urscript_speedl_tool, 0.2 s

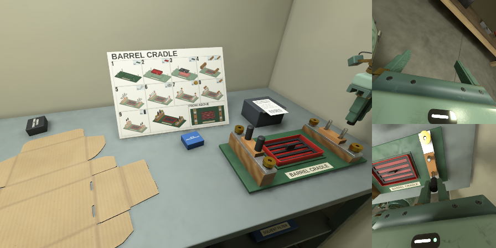R 479 252 407, 0 100 -1, 96 0 27, 17. L -285 855 -418, 29 51 -81, -82 -31 -48, 110. Base. Head -14 34. Camera 1238, 0 56 83, 100 0 0

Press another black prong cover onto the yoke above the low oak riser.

speedl(in_tool([0.001, -0.003, 0.006, 0.00, 0.00, 0.00]), a=5) # right
rq_move(255) # right
speedl(in_tool([0.000, 0.000, 0.000, 0.00, 0.00, 0.00]), a=5) # left
rq_move(0) # left
set_base([0.000, 0.000, 0.00])
set_head([0.00, 0.00])
